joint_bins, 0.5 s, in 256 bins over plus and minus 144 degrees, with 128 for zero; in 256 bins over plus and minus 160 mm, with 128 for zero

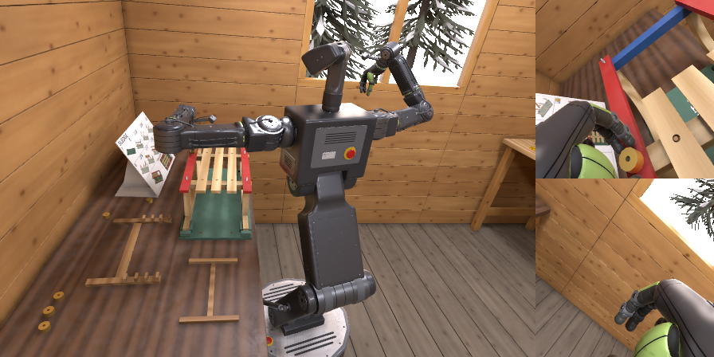R joints 84 77 -28 114 84 -115 38, 360 -402 479, 0 0 -100, 98 -18 0, 34, tips 15 22 125, 24 71 126, 6 72 126, -10 40 66, -22 39 60. L joints 111 90 -115 112 81 -50 13, 440 407 220, 0 0 -100, -98 22 0, 31, tips 15 -24 125, 24 -69 125, 6 -70 125, -10 -41 66, -22 -39 60. Torso joints 457. Base. Camera -917 617 831, 80 -35 -48, -36 -93 7

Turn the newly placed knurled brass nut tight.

128 128 128 128 128 128 128 92 128 128 128 128 128 128 128 128 128 128 128 128 128 128 128 125 119 129 135 105 104 188 83 128 128 128 128 128 128 128 128 128 128 128 128 128 128 128 128 128 128 128
